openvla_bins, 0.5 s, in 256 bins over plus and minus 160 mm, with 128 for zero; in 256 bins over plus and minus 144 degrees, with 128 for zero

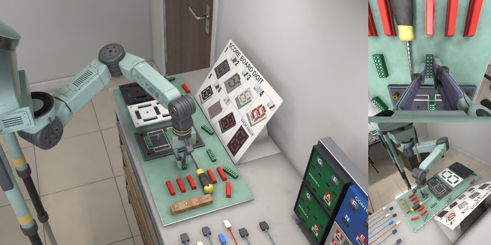R -7 135 1457, 0 74 68, -94 23 -25, 16. Base. Camera 1115, 0 -74 -67

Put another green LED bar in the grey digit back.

128 119 120 128 128 128 21 128 128 128
